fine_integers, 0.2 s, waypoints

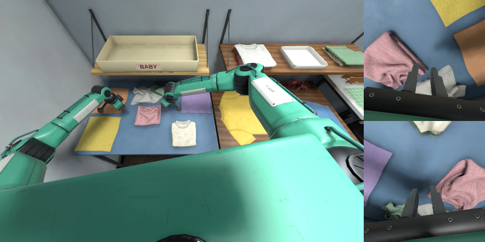R 648 -15 110, 23 13 -96, -57 82 -3, 24. L 693 287 112, 18 -21 -96, 83 56 4, 24. Base. Camera 123 -11 804, 49 -9 -87, -18 -98 0
64846,-1511,11035,-8580,27464,770,2372,69300,28680,11238,13503,25387,-1404,2374,0,0,0

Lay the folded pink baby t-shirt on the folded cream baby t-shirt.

61811,2120,10409,-10964,25021,-515,4472,65163,26621,10621,15249,22424,-490,4474,-4,-18,0
